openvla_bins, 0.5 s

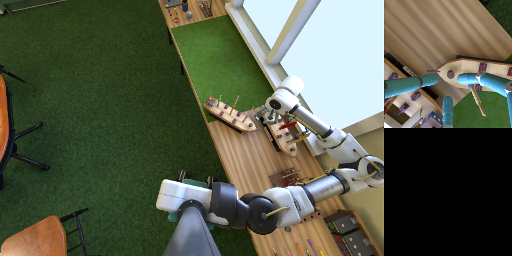R 386 -51 950, 0 36 93, -54 -78 30, 32, tips 0 -22 200, 19 11 200, -19 11 199. Base. Camera 1194, -1 -36 -93

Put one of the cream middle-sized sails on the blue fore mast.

198 209 133 128 164 218 46 128 128 128 128 128 128 128 128 128 128 128 128
